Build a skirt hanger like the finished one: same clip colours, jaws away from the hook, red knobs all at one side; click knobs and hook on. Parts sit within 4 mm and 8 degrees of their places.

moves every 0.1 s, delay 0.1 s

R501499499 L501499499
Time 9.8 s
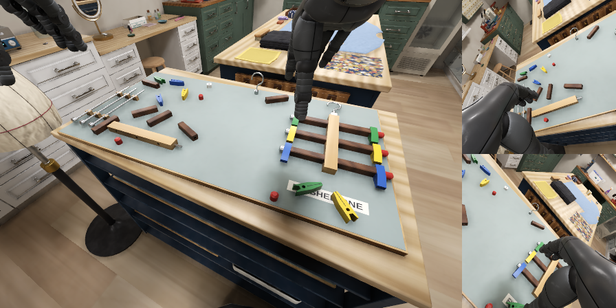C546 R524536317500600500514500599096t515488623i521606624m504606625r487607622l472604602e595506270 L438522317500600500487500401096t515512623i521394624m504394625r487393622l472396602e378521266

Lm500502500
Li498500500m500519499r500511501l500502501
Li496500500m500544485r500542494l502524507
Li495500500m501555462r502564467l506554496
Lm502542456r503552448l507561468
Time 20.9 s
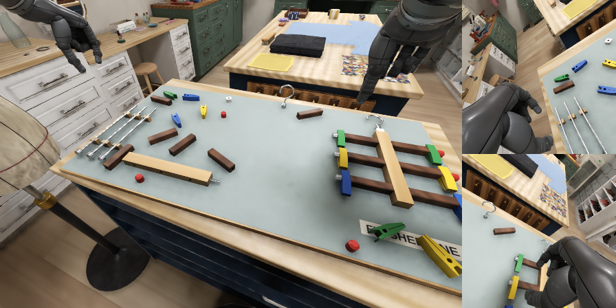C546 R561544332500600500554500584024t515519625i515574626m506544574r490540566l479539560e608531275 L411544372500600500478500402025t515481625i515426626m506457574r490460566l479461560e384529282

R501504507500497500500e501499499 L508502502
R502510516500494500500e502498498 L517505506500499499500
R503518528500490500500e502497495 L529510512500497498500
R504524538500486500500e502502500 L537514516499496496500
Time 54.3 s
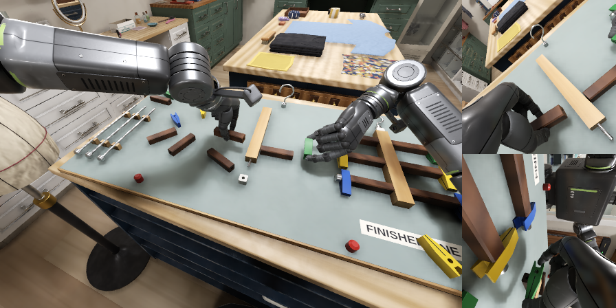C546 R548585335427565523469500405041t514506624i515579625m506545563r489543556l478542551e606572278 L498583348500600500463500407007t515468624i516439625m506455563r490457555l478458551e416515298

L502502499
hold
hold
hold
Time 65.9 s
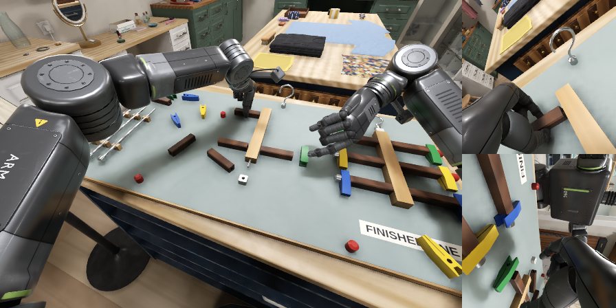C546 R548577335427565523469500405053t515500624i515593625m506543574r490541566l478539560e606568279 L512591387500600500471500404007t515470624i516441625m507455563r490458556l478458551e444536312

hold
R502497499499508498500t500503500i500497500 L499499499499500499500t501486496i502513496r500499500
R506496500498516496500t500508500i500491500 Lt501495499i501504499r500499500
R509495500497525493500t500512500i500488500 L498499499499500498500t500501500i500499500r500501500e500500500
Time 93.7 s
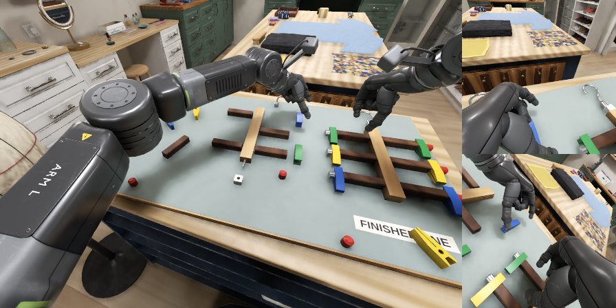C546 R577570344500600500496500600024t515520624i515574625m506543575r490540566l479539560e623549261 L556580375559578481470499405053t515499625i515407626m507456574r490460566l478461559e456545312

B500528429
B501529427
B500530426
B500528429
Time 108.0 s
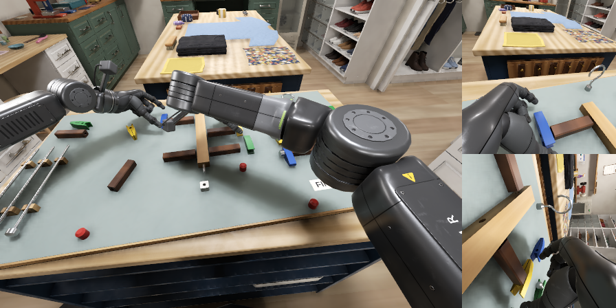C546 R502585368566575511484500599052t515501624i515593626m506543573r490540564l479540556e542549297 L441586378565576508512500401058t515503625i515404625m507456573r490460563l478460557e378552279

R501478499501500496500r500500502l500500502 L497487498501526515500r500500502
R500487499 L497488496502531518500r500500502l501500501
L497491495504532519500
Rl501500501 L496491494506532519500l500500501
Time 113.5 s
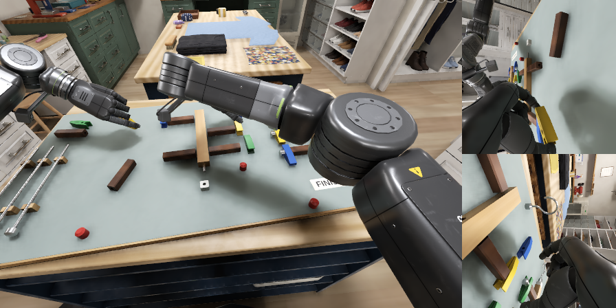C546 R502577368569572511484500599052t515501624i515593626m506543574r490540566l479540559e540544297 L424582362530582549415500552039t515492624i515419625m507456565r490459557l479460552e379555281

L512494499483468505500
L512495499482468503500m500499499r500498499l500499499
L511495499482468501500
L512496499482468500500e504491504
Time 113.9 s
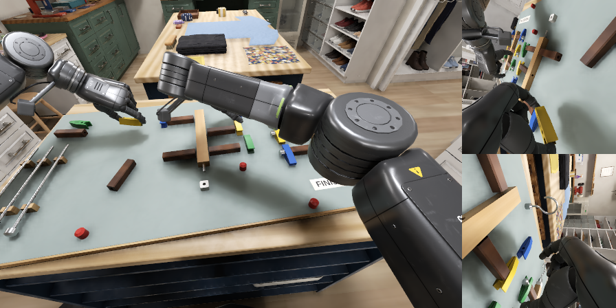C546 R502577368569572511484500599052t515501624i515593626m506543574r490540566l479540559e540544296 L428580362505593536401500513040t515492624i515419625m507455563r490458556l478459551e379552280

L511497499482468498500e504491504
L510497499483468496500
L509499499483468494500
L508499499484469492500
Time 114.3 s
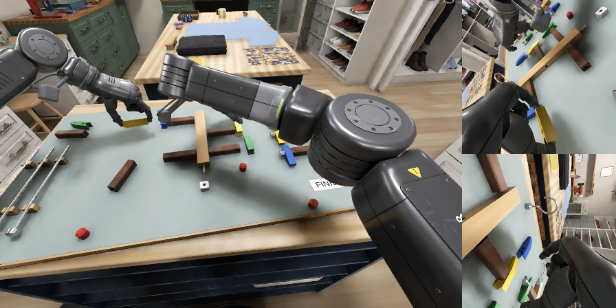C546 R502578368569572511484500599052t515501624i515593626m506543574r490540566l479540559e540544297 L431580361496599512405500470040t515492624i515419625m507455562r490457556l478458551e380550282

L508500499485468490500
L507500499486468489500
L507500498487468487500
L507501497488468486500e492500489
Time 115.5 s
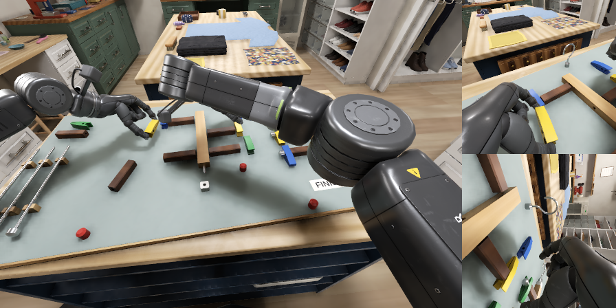C546 R502578368569572511484500599052t515501624i515593626m506543574r490540566l479540559e540544297 L440584359555583500499501400040t515492624i515419625m507455562r490457556l478458551e372553268

L501504498501490494500
hold
hold
hold
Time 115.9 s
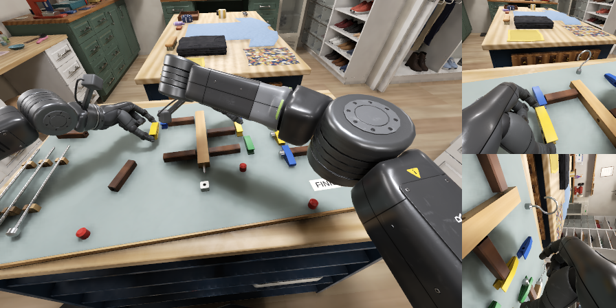C546 R502578368569572511484500599052t515501624i515593626m506543574r490540566l479540559e540544297 L441586359562578511516500401040t515492624i515419625m507455562r490457556l478458551e370554265

L502504498499500500500
L501509498
L501512498
L501511498
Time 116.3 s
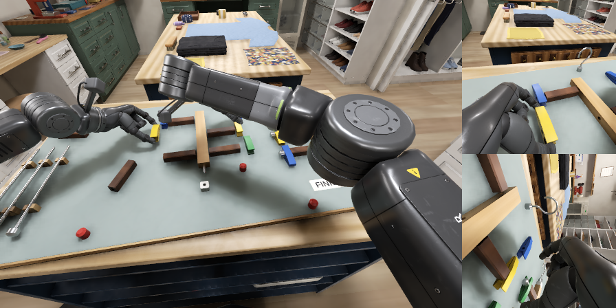C546 R502578368569572511484500599052t515501624i515593626m506543574r490540566l479540559e540544297 L441589359562578510516499401040t515492624i515419625m507455562r490457556l478458551e370554265

L501508498
L501505499
hold
L501500499
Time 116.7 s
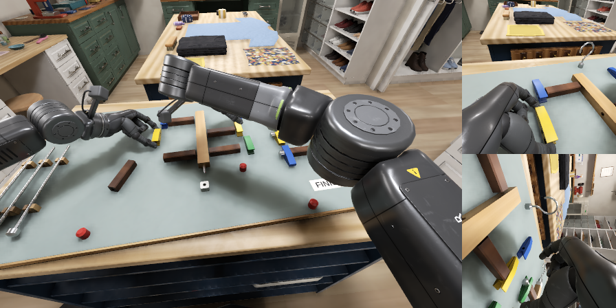C546 R502578368569572511484500599052t515501624i515593626m506543574r490540566l479540559e540544297 L441592359562578510516499401040t515492624i515419625m507455562r490457556l478458551e370555264

hold
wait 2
R509497498500501502500t500506500i500495500 L501498499500500501500t501491500i501509499
R519496497499502505500t500511500i500489500 Lt500501500i500501500
R532494495499504510500t500512500i500489500 L502498499500500502500i500499500
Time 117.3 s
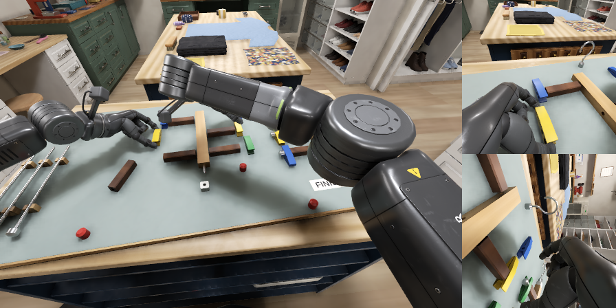C546 R502578368568572511484500599051t515502624i515592626m506543574r490540566l479540559e541544297 L441592359562578510516499401041t515492624i515419625m507455562r490457556l478458551e370555264

R542492494498506515500t500511500i500489500e551492502 L502498499500500502500t500501500i500498500
R553490493498508520500t500499500i500498500e564488498 L502498499500500502500t500501500i500498500e501497502
R561489492498510524500t500504500i500495500r500500499e573493492 L501498499499500502500t500502500i500497500
R565488491499511526500t500499500i500498500r501500500e575504487 Lt500508500i500490500m500501504r500502504l500501503
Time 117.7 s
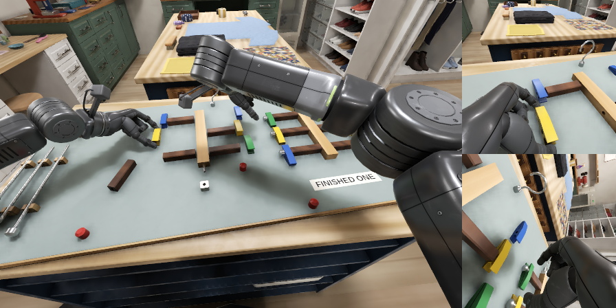C546 R516575366555584505491500600032t515514625i515579626m506543574r490540566l479540559e560541297 L441592358560579510516500401044t515494624i515416625m507455562r490457556l478458551e370554265

R565489491499511527500t500503500i500495500e572511482 L501497499500500502500t500506500i500491500m500502507r500501503
R561490491500510525500t500504500 L501491499t500503500m500501508r500502507l501502506
R555491492501508522500t500505500r499500500 L499482499500500501500m500501507r500500504l500501503
R546493492501507517500t500501500i500498500r499500500 L492476499499501503500m500500505r500500504l501502503
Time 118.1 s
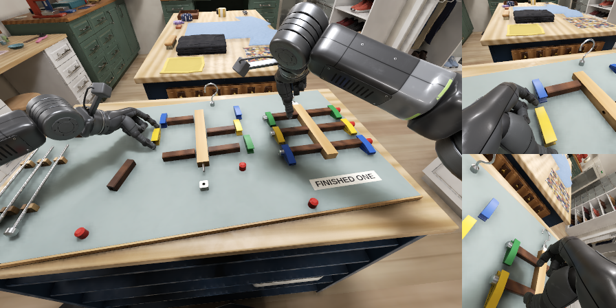C546 R539572363523597499505500600029t515515625i515575626m506543574r491540566l479540559e588544291 L441591358558581509516499401054t515501624i515407625m507457569r490458560l478459554e370553265

R538494493501505514500t500507499i500492499m500500499r500500499l500500499 L482475500499501507500r500500502l501501503
R529495495501504510500t500502500i499500500m500500501r500500501l500499500 L466478502499502511500r500500502
R522496497501503506500i500502500r500500501 L451483503498503513500r500500502
R512498498500502503500i500504500m500500501 L442487503498504514500r500501501l500500501
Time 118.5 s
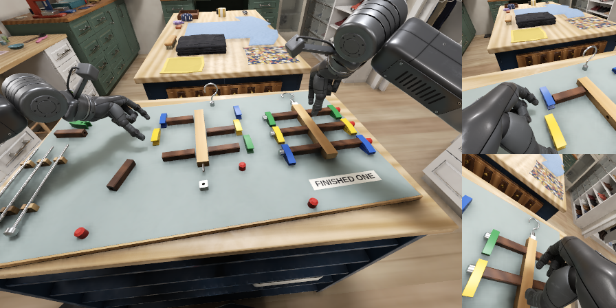C546 R554570361503600500513500599021t515521624i515571625m506543573r490540566l479539559e603549283 L434582359552585507515500401053t515500624i515407625m507457574r490459564l479461558e369552264

Rt500499500 L439490503498503515500r500501501
Rr500500499 L439492503499503515500r500501501
L439494503499503515500
L440495503499503515500e499495499
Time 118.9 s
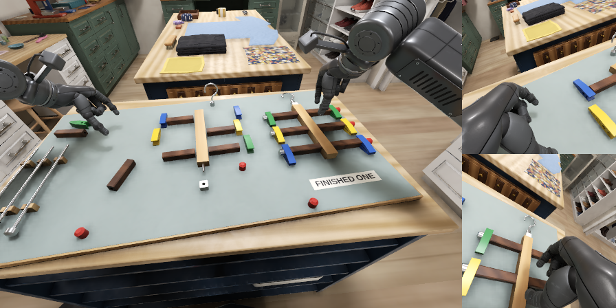C546 R557569360500600500514500599024t515519624i515574625m506543575r490540567l479539559e605549282 L410579360535594503511499401053t515500624i515407625m507457574r490460565l479461559e368551262

L441497503499503515500
L445498503500503514500
L449501502500503513500
L458503502500503512500
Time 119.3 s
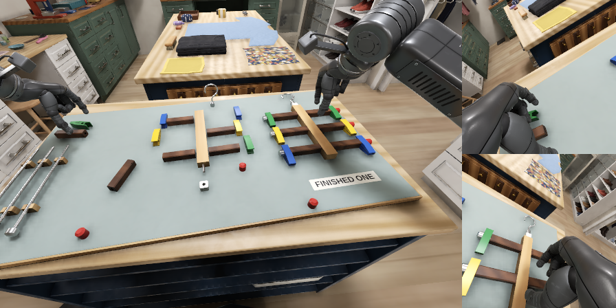C546 R557570360500600500514500599024t515519624i515574625m506543575r490540566l479539559e605549282 L386578362517599501506500400053t515500624i515407625m507457574r490460566l479461559e368550262

L465505501499502510500
L476506500500502508500
L485507500500501507500
L493505499
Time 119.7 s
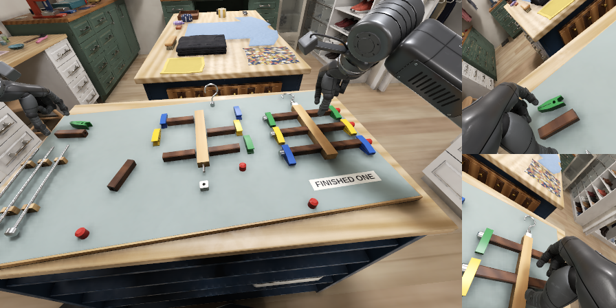C546 R557570360500600500514500599024t515519624i515575625m506543575r490540566l479539559e605549282 L371581363504600500503500400053t515500624i515407625m507457574r490460566l479461559e369550262

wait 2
L501498499
hold
Lt500495500i500505500
Lt500489500i500511500
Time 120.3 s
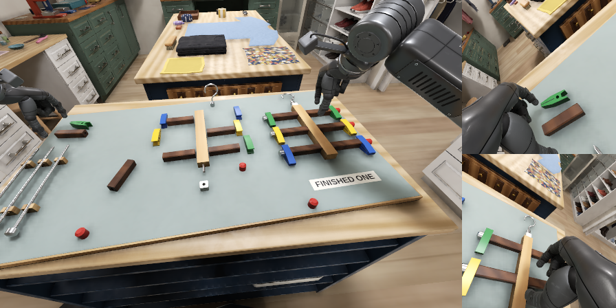C546 R557570360500600500514500599024t515519624i515574625m506543575r490540566l479539559e605549282 L369582363500600500503500400053t515500624i515407625m507457574r490460566l479461559e369551262

Lt500488500i500512500
Lt500489500i500511500
Lt500490500i500512500
Lt500491500i500512500
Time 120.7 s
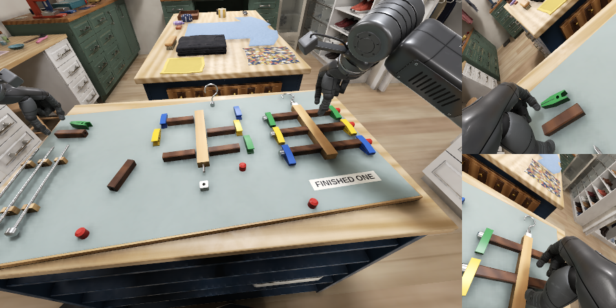C546 R557570360500600500514500599024t515519624i515574625m506543575r490540566l479539559e605549282 L369582363500600500503500400033t515487625i515421626m507457574r490460566l479461559e369551262

Lt500491500i500505500
Lt500499500i500501500
Lt501497499i501507499r500500499
Lt500499500i500503500r500500501
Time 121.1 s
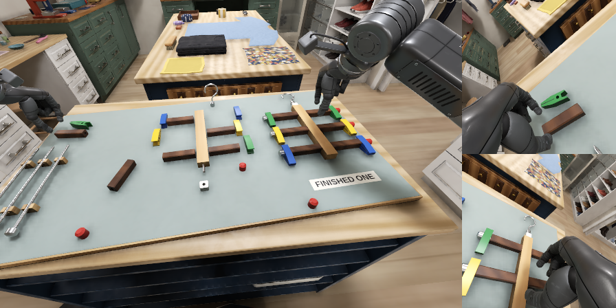C546 R557570360500600500514500599024t515519624i515574625m506543575r490540566l479539559e605549282 L369582363500600500503500400022t515479625i515428626m507457574r490460566l479461559e369551262

Lt500497500i500503500r499500500
Lt500491498i500507498m500500498r500500499l500499499
Lt500499500i499500500m499500501r500499500l500500501
Lt500500501i500498500r500500501l500500501
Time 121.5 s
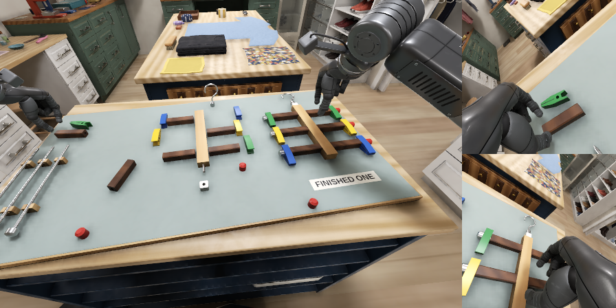C546 R557570360500600500514500599024t515519624i515575625m506543575r490540566l479539559e605549282 L369582363500600500503500400012t515473623i515436624m507457573r490460565l478461559e369551262

Lt500503501r500500501
hold
hold
L502505499
L502512499
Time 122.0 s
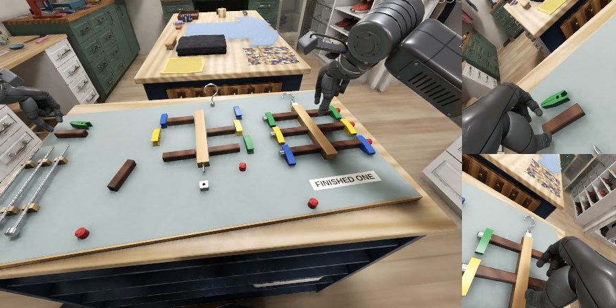C546 R557570360500600500514500599024t515519624i515574625m506543575r490540566l479539559e605549282 L369582363500600500503500400016t515476624i516432625m506456575r490460566l478461560e369551262

L502518499
L501517499
L501513499
L501508499
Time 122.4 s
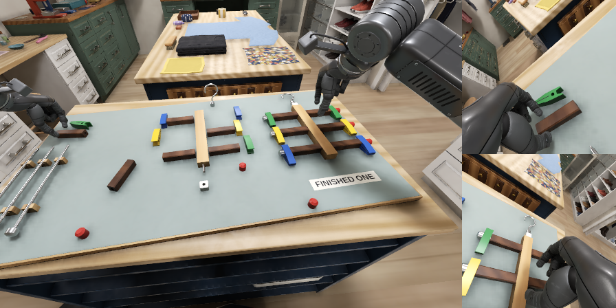C546 R557570360500600500514500599024t515519624i515574625m506543575r490540566l479539559e605549282 L369588363500600500503500400016t515476624i516432625m506456575r490460566l478461560e368552261

L501503498
hold
hold
hold
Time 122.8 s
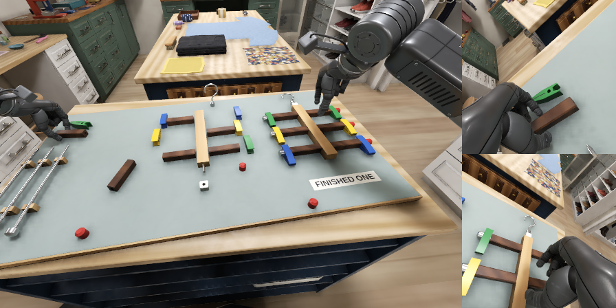C546 R557570360500600500514500599024t515519624i515574625m506543575r490540566l479539559e605549282 L369591363500600500503500400016t515476624i516432625m506456575r490460566l478461560e368552261

Lt500497500i500501500
Lt500495500i500503500
Lt500495500
Lt500495500i500503500
Lt500496500i500504500
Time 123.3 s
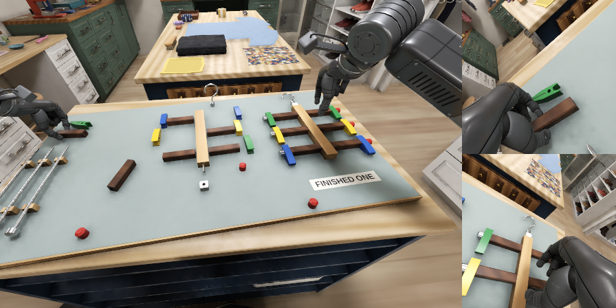C546 R557570360500600500514500599024t515519624i515574625m506543575r490540566l479539559e605549282 L369591363500600500503500400011t515471624i516434625m506457575r490460566l478461560e368552261

Lt500496500
Lt500496500i500504500
Lt500496499i500503499m500500499r500500499l501500499
Lt501490497i501509497m500500497r500500497l501499498
Lt501484494i502515494l501500497
Li502516495m500500497r500500497
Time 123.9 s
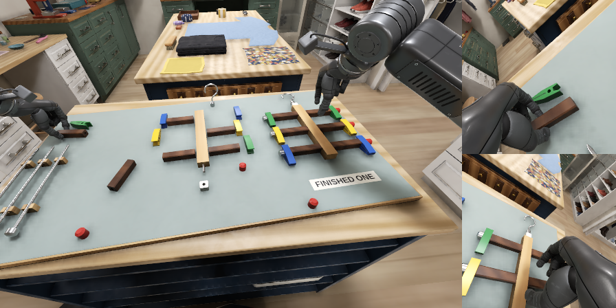C546 R557570360500600500514500599024t515519624i515574625m506543575r490540566l479539559e605549282 L369591363500600500503500400006t515467624i516437625m506456573r490460565l479461558e368552261

Lt501484495i502516495m500500497r500500497l501500497
Lm500500497r500500497
Lm500500497r500500497l501500498
Lm500500497r500500497l500500498
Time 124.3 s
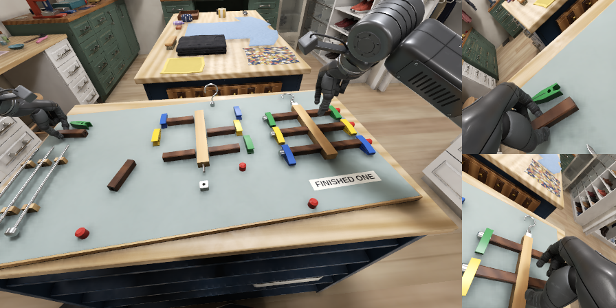C546 R557570360500600500514500599024t515519624i515574625m506543575r490540566l479539559e605549282 L369591363500600500503500400005t515467624i515438625m506456569r490460561l479461555e368552261

hold
L501493499m500500497r500499497l500500498
L501484499
L510478501m500500497l500499498
L527477504500499500500
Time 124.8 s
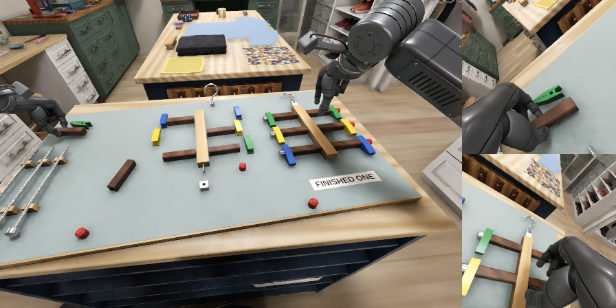C546 R557570360500600500514500599024t515519624i515574625m506543575r490540566l479539559e605549282 L369588363500600500503500400005t515467624i515437625m506456565r490459558l479461552e368552261

L546481507m500499498r499499499e505492512
L561486509500498501500
L568490510500497501500r500499499l500499499
L571493510
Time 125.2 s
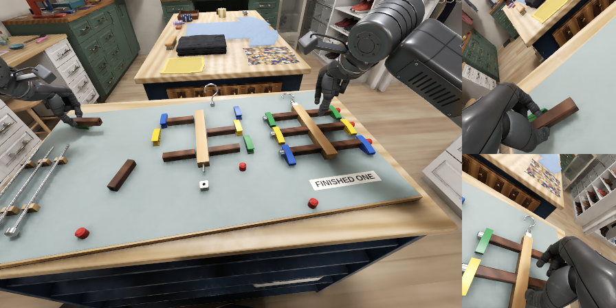C546 R557570360500600500514500599024t515519624i515574625m506543575r490540566l479539559e605549282 L387582366499600500505500400006t515467624i515437625m506455563r490458557l478460551e370549265

L571495511500498499500
L570496510500498499500e521490533
L570497510500498500500e525489535
L570496510500498500500e528490535
